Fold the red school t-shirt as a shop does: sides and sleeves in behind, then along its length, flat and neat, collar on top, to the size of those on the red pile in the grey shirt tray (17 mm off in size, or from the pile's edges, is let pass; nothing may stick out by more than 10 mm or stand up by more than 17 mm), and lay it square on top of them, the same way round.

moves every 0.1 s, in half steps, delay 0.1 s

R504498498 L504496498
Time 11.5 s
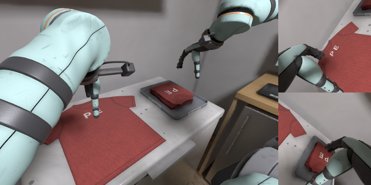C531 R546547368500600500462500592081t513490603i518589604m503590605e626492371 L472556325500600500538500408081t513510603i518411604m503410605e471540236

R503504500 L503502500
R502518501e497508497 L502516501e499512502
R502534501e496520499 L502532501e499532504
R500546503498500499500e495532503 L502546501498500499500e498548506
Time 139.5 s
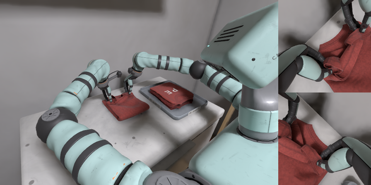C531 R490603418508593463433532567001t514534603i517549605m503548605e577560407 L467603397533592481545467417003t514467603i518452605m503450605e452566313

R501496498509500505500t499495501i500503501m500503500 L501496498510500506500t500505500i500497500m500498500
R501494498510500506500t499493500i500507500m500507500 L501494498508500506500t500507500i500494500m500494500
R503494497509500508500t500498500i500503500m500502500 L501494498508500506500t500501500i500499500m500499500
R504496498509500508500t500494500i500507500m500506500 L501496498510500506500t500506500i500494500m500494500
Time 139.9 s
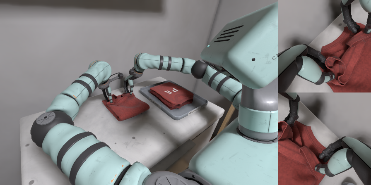C531 R490603419504595470432525569017t513524605i517554606m503554605e580559408 L467603398528595488546475415020t513477604i518445605m503444605e451566310

R503496500509500508500t500498500i500502500m500502500 L501496498510500506500t500502500i500498500m500498500
R501496498509500508500t500493500i500506500m500506500 L501494498509500508500t500506500i500494500m500494500
R501494498509500505500t500498500i500501500m500502500 L501496498509500508500t500501500i500499500m500499500
R501494498509500505500t500493500i500507500m500507500 L501496498509500505500t500506500i500494500m500494500
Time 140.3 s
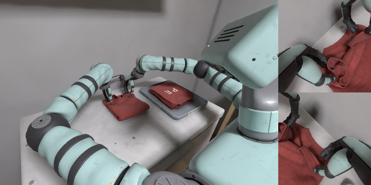C531 R490603419498597476431516570026t512520604i517559605m503559605e583560410 L466603398523597495547484413029t513481605i518440605m503440605e449567308

R501494498509500508500t500498500i500502500m500502500 L501496498509500505500t500502500i500499500m500499500
R501496498509500508500t500493500i500507500m500507500 L501494498509500508500t500507500i500494500m500494500
R501496498508500506500 L501494498509500508500t500505500
R501496498505500504500m500504500
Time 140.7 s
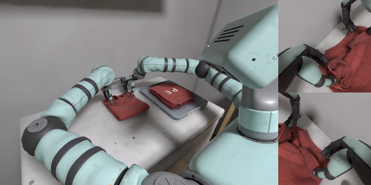C531 R490603419493598483430507571037t512515604i518564605m503564605e585560410 L466602399518598501548492412037t513485605i518436606m503436605e448568306

hold
hold
hold
R501492498502500501500t500507500i500494500m500494500 L501494498502500501500t500493500i500506500m500506500
R503488497t500513500i500489500m500489500 L503490497t500487500i500512500m500512500
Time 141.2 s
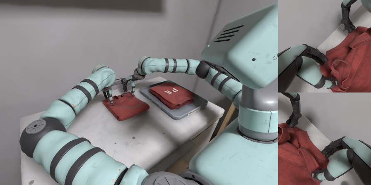C531 R490602420491598485430505571045t512511604i518568605m503568605e585560410 L466602399517599504548495412044t512489605i518432606m503432605e448568305

R503486497503500503500t500513500i500488500m500488500 L504486495503500503500t500487500i500512500m500512500
R504482495506500502500t500502500i500498500m500499500 L504482495505500504500t500497499i500502499m500501499
R505478494507502504500t501508498i500494499m500497499 L505478494506500505500t501491498i499506499m500504499
R506476492506502505500t500503500i500496500m500495500 L505476491506500505500t500497500i500504500m500504500
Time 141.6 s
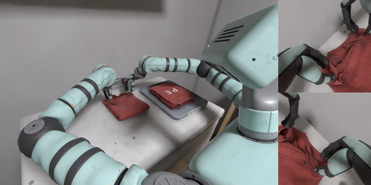C531 R490600419490599488430502571023t512522605i518557605m503558605e586559411 L466600398515599506548498412022t513478605i518443605m503443605e447567305

R508476491506500505500t501505499i500495499m500497499 L506476490507502504500t501495499i500505499m500504499
R510476488506500505500t501511497i500492498m500495499 L511476491507502504500t501489497i500509498m500505499
R513476485506500505500t500499500i501500500m501500500 L514476486506500505500t500501500i500500501m500501500
R517476483507500504500t500504499i500497499m500498500 L519476484506500505500t500499500i500501500
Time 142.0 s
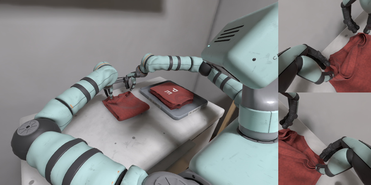C531 R491595418486599493430495572013t513528603i518552604m503555604e589556411 L467596397512599511547504412012t513472603i518449604m503446604e446566302

R518480479507500504500t499495502i500503501m500500501 L521480481506500505500t500493498i500505498m500503499
R519484477506500505500t500502500i500498500m500499500e517488501 L522484480506500505500t499503501i500498500m500500501
R519490477506500505500t500496501i500502501 L521488481507500504500
R518494479505500504500 L521494481506500502500m500498501
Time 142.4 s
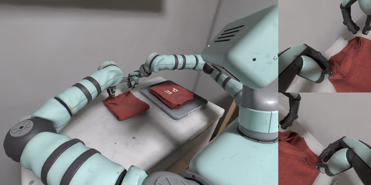C531 R494592414482598498431489571012t513528604i518552605m504553605e593553411 L471592393507598516547511412004t513467602i518452604m503449604e445564300

R517498480505498504500t500497501 L521498481505500504500
R517498480 L522500480
R518500479503500503500 L521500478503500503500
R518502479506500502500 L522502477505500504500
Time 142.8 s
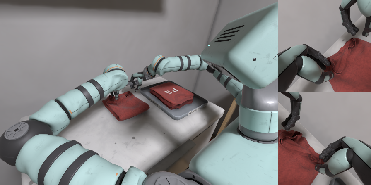C531 R498591410479598501431484570015t513525604i518553605m504553605e596553412 L476592390505598520547515413014t512474604i518447605m503447605e444563298

R517506480 L521504478503500503500
R514506483502500501500 L517506483502500501500
R510504488502500501500 L513506488502500501500
R505502491502500501500 L511502491
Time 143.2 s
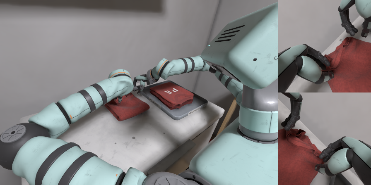C531 R501593406478597504431481570015t513525605i518553605m504553605e599553412 L480593386503597522547519414015t512474604i518447605m503447605e444564297

R502500494
L503498497
hold
hold
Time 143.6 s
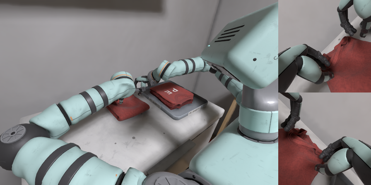C531 R502594405477597505431480570015t513525605i518553605m504553605e599553412 L481594385502597523547519414015t512474604i518447605m503447605e443564296

R500500500502500501500 L498500499502500501500
R500506503 L497504497503500503500
R498512506503500503500 L494510498503500503500
R496514507505500504500 L491514498505500504500
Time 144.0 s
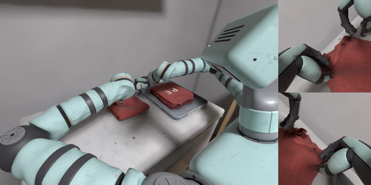C531 R502595406476597506431479570015t513525605i518553605m504553605e599554412 L480595385501597524546521414015t512474604i518447605m503447605e443565296

R498516509506500502500 L491516498507500504500
R499518507507500504500 L494516498507500504500
R499518504 L497518497505500504500
R499516502503500503500 L500518497503500503500
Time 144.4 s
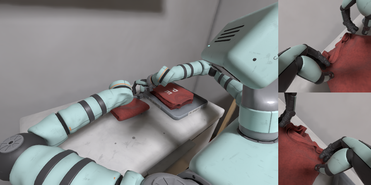C531 R501599408474596510432475569015t513525605i518553605m504553605e599558413 L478599385499596528546526415015t512474604i518447605m503447605e442568294

R500516500 L501516498
R501518498502500501500 L501516498
R503516497 L501516498
R503514497 L501514498
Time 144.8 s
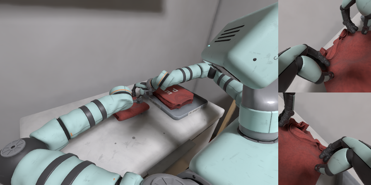C531 R500604408473596511432473568015t513525605i518553605m504553605e599562413 L478604385498596529546527415015t512474604i518447605m503447605e442572293

R501514498 L501514498
R501514498 L501514498
R501510498 L501510498
R501506498 L501506498
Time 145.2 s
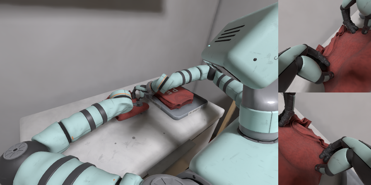C531 R500607408473596511432473568015t513526605i518553605m504553605e598563414 L478607385498596529546527415014t512474604i518447605m503447605e442574293

Lt500501501
hold
hold
Lt500503501
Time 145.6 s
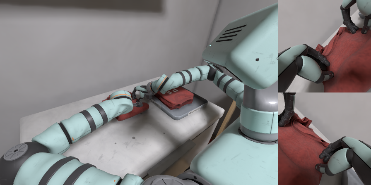C531 R501608408473596511432473568014t513527604i518553605m504553605e598564414 L478607384498596529546527415014t513473605i518447605m503447605e442575293

Rt500498500
hold
Rt499495500i500502500m500502500 Lt500505500i500498500m500499500
R497502503497500500500t499494500i500503500 L500504503498500499500t500506500i500497500m500498500
R495504506494500498500t499494501m500502500 L499506504495500496500i500499500m500499500
R495504506493502496500t500492501i500504500m500503500 L498504506494500495500t500509501i500496500m500496500
R495502506495502496500t500492501 L496504507494500498500i500498500
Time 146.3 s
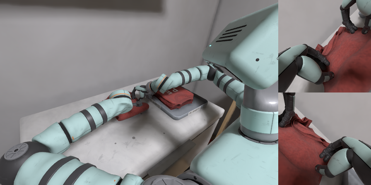C531 R500608408474596508432476569019t512524604i518555605m504555605e598564413 L478608385500596527546524415017t513475604i518445605m503446605e443574294

R495504506495500496500t500490501i500504500m500505500 L498504506494500498500t500512501i500495500m500493500
R496504505i500502500m500503500e493494499 L498504506t500510501i500498500
R496504505497500497500t500489500i500504500m500505500e493494499 L498504506497500497500t500513500i500495500m501492500
R496504505497500497500t500490501m500502501 L499504504497500497500i500498500
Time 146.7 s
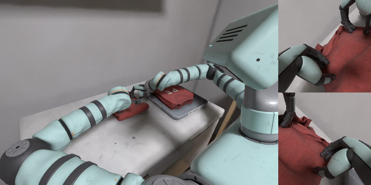C531 R499608409476597505431479570027t512519604i518559605m504559605e597562413 L477607386501597524547521414026t513480604i518442605m503440605e443574295

R496504505497500497500t500488500i500505500m500505500 L498504506497500497500t500515500i500495500m501492500
R497504503i500503500m500503500 L499504504
R497504503498500499500t500487500i500505500m500505500 L500504503498500499500t500515500i500494500m500493500
R497504503t500489500i500502500m500503500 L499504504t500515500m499496500
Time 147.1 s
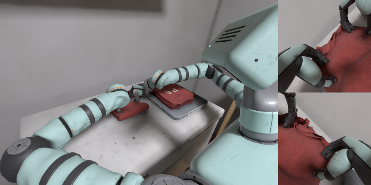C531 R498608411478598503431482570038t513513604i518564605m504563605e596561413 L476607387503598522547518414040t513486604i518437605m504432605e443573296

R496504502498500499500t500486500i500505500m500505500 L499504504498500499500t500516500i500495500m499499500
R496504502t500488500i500503500m500503500 L500504503t500516499i500495500m499500500
R497504503498500499500t500486499i500505500m500505500 L500504503498500499500t499514499m500499500
R497504503t500489499 L497506503t499513498i500495500m500497500
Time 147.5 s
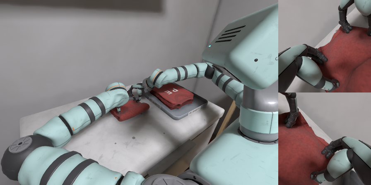C531 R497607411479598501431484571050t513506604i518568605m504568605e595561413 L476607388505598520547516413054t514497604i518431605m503429605e443573297

R497504503500500500500t499489499i500505500m500505500 L497506503t498510499
R497504503t499491499i500504500m500505500 L500504503500500500500t498509499i500495500m500496500
R497504503500500500500t499491499i500505500m500505500 L500504503
R499504502t498493499m500504500 L499504504500500500500t498506499i500496500m500495500
